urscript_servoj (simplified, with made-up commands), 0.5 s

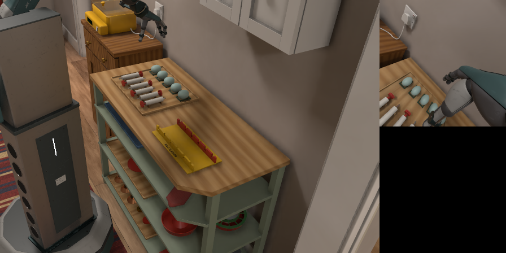R joints 104 29 96 19 0, -72 -610 263, 0 0 -100, -23 -97 0, 96, tips 15 -12 123, 21 106 124, 4 106 125. Torso joints 633. Base. Camera -1258 575 976, 50 -64 -59, -76 -65 6
servoj([1.8080, 0.5027, 1.6685, 0.3244, -0.0064])
rq_move(0)
set_thumb([0.015, -0.012, 0.123])
set_index([0.021, 0.106, 0.124])
set_middle([0.004, 0.106, 0.125])
set_torso([0.633])
set_base([0.000, 0.000, 0.0000])

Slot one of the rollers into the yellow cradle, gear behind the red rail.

servoj([1.7565, 0.5693, 1.6019, 0.4440, -0.2329])
rq_move(51)
set_thumb([0.015, -0.001, 0.124])
set_index([0.021, 0.094, 0.125])
set_middle([0.004, 0.096, 0.125])
set_base([0.000, 0.000, -0.0003])
